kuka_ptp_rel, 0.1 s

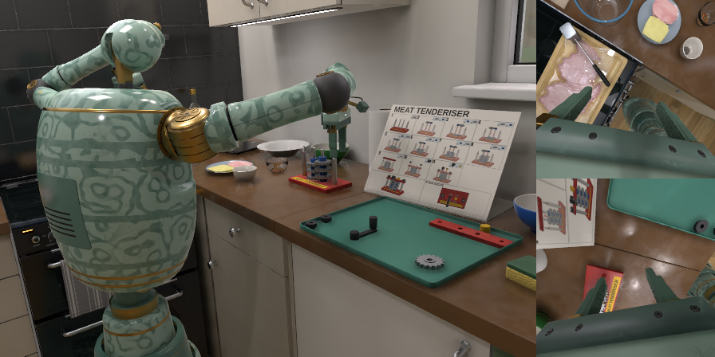R joints 118 48 -106 83 -112 110 -103, 546 -321 149, 0 0 -100, -98 -18 0, 67. L joints 165 77 -115 131 160 -127 99, 336 330 284, 29 0 -96, 0 -100 0, 110. Torso joints 318. Base. Camera -595 -989 446, 74 61 -27, 62 -78 -6

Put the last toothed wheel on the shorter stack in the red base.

R: PTP_REL {A1 0.59, A2 4.13, A3 -0.58, A4 3.17, A5 -0.90, A6 -0.22, A7 0.23}
